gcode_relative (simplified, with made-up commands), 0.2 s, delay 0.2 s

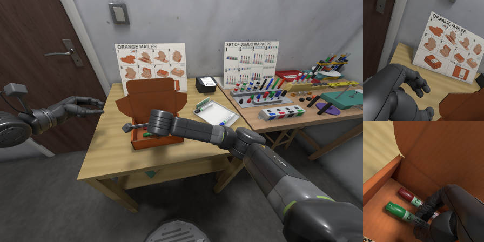R 539 1 820, 11 0 -99, 99 2 11, 12, tips 15 30 125, 24 56 126, 6 58 126, -10 43 56, -22 42 51. L 577 207 957, 24 -85 -47, -96 -28 0, 25, tips 14 -27 124, 24 -67 126, 6 -67 125, -10 -41 66, -21 -39 60. Base. Head -12 36. Camera 158 -17 1268, 68 -17 -71, -21 -98 4

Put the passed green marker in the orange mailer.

T1 G91 G1 X0.0 Y0.0 Z0.0 A0.0 B0.0 C0.0 S16.8
T1 M100 (thumb) -0.2 -2.3 0.1
T1 M100 (index) 0.3 2.6 0.3
T1 M100 (middle) 0.1 2.8 0.4
T2 G91 G1 X0.0 Y0.0 Z0.0 A0.0 B0.0 C0.0 S24.2
